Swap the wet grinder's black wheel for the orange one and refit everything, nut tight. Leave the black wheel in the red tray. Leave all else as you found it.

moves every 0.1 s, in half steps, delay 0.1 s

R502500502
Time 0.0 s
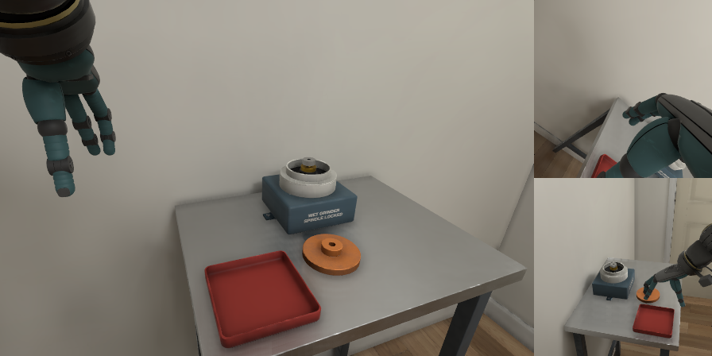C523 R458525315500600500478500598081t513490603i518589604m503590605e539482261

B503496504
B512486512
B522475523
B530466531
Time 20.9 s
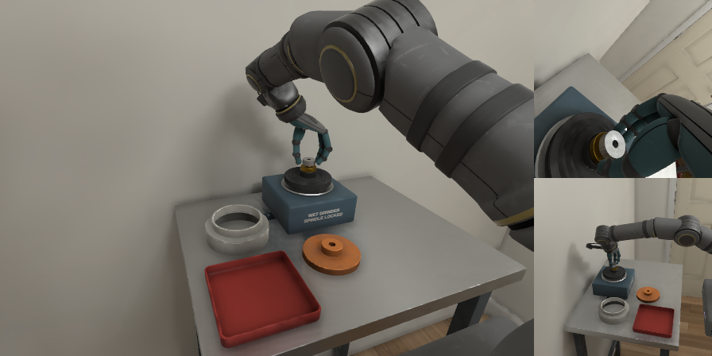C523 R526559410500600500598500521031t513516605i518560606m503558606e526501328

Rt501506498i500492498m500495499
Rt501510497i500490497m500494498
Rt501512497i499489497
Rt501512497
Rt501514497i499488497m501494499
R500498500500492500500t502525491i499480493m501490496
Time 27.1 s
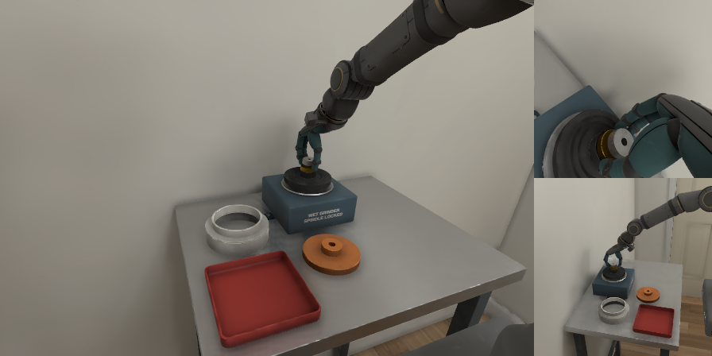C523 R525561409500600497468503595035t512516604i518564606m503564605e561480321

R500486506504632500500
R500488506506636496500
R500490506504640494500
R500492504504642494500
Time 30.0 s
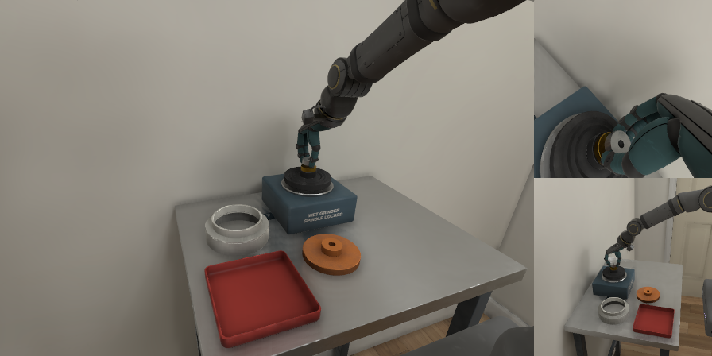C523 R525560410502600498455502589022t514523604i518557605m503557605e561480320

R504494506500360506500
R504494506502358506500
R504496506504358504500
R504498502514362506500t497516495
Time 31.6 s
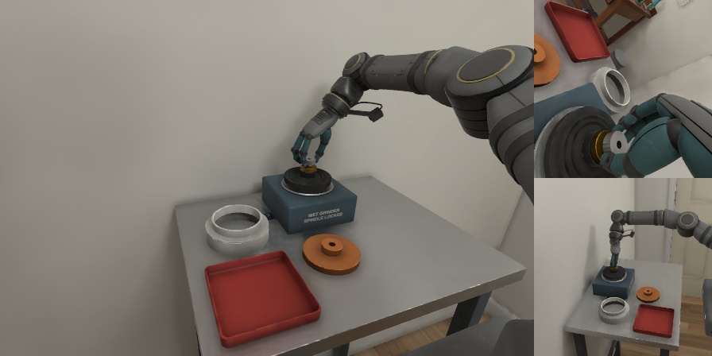C523 R526559410491598516414500449024t514521605i519558606m503557605e569512342

R498498508466610490500t500498500i500502500m500503500
R500498504476626496500t500496500i500504500m500505500
R502498500490634500500t499496500
R502500496496638502500i499502500m501503500
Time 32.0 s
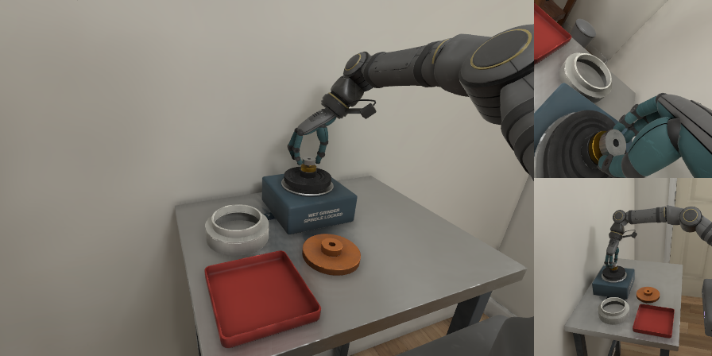C523 R525559411500600502401500489029t514518605i519560606m503559605e573504339

R504502496500640502500t499499500
R504504498502642502500
R504502498502638500500
R504498500502632502500
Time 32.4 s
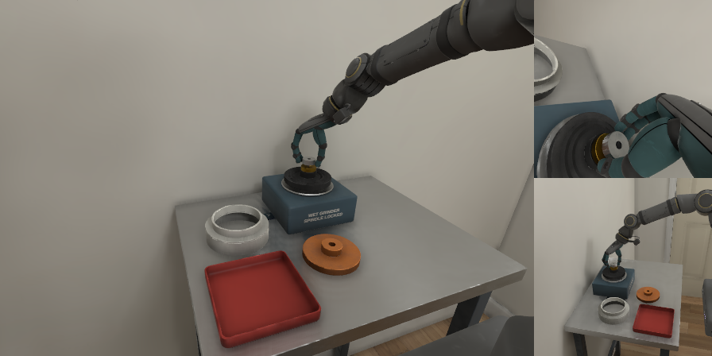C523 R525560410501600498427502568035t513515605i518563606m504563605e571486326

R502492502504628502500
R500490502504626502500
R498488504504630500500
R500488504504634498500i500500499e382532487
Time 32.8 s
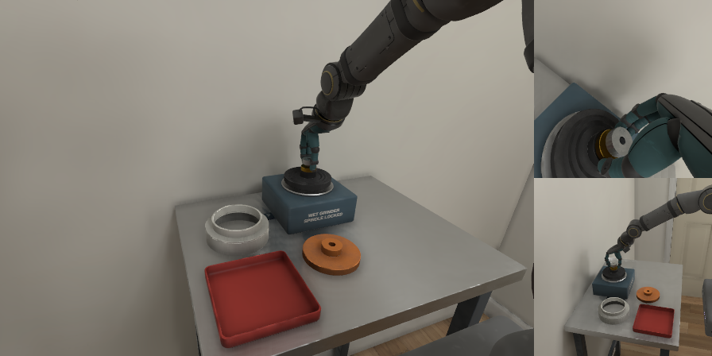C523 R526561410499600497491503600035t513515605i518563606m504563605e550479317

R500490504504638494500e396552509
R500492504504642494500
R498494502502642494500
R496498500502642494500
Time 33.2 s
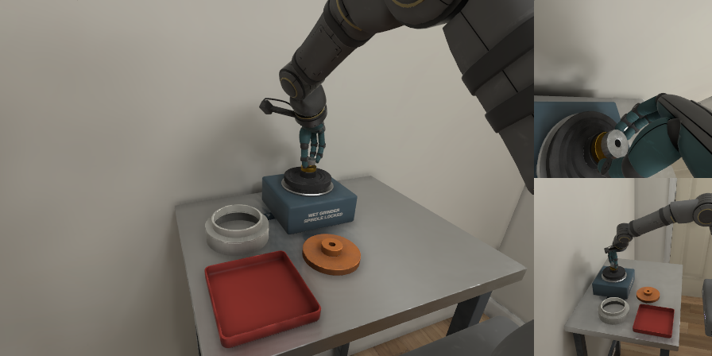C523 R526559410498600499561502579035t513515605i518563605m504563605e533485317

R496500498500626496500
R496502496500584498500
hold
hold
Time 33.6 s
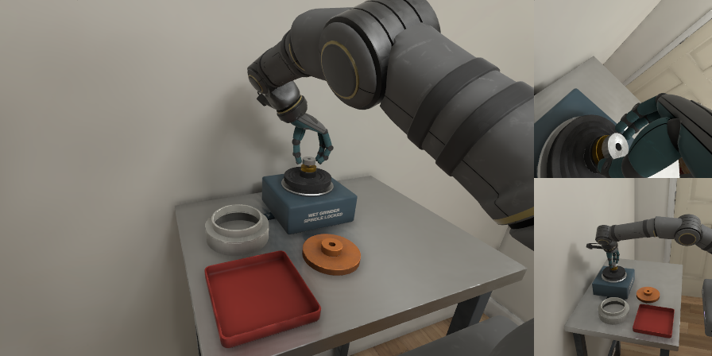C523 R526559411499600501598500521035t513515605i518563605m504563605e526502328

R502500498
hold
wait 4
R502498500
hold
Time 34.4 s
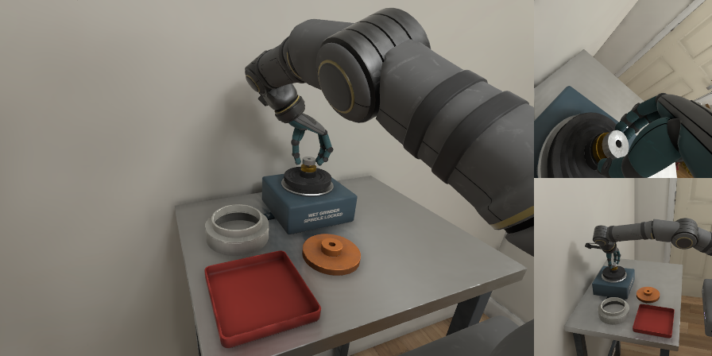C523 R525559410500600500599500515035t513515605i518563605m504563605e526504330

hold
Rt500505500i500497501m500496500
R502500500500496500500t500511500i500491501m500490500
R502500500500492500500t500503500i500499500m500499500
R502500500500480500500t500507498i500496499m500498499
R502498502500440500500t501513496i500494497m500498498
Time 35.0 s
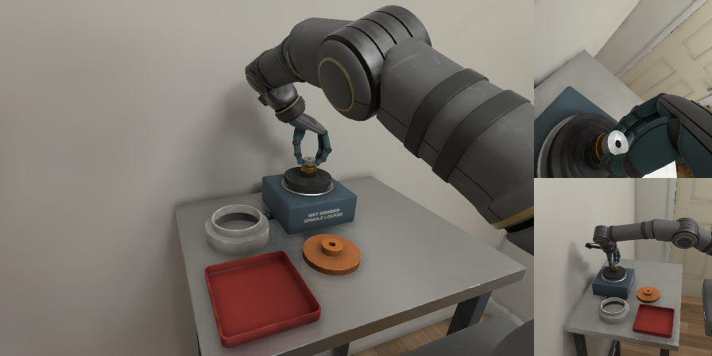C523 R525559410500600501599500516026t513520605i518559606m504558606e526503329

R504498502500398500500t501517495i500491497m500495498
R504498500500364500500
R504498498500348500500
R504500498500342500500i499493499
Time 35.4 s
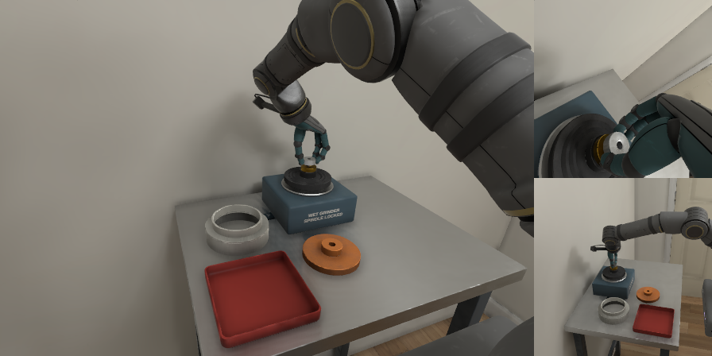C523 R525559410499600500582501557023t514521604i518557604m503557604e528491321

R504500498500342500500
R504500498502350500500t499516496
R504500500504362500500
R504498502504368500500
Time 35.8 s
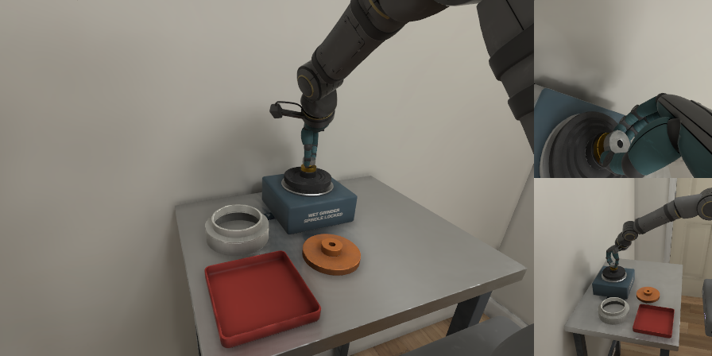C523 R525559410499600497511503599023t515522604i517558605m503557604e544479316

R504498504504366500500t498514496i500490497m500495499
R504496506502360502500
R504494506502352506500
R504492506500348508500
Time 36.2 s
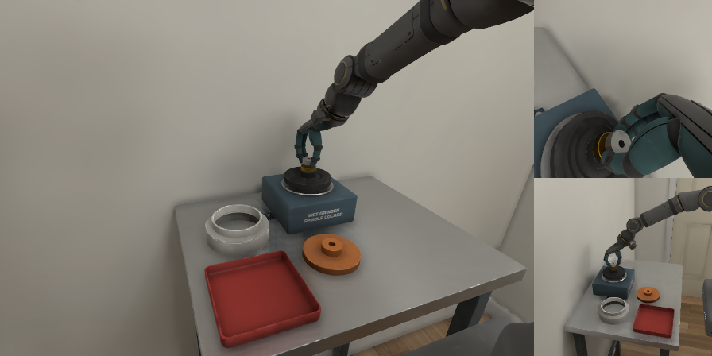C523 R525560410503600498441503581023t514523604i518558605m503558604e566482323

R504494506500352508500
R504494506502358506500i500492498m501496499
R504496502518362506500
R506498498536364510500t496516495m500497499
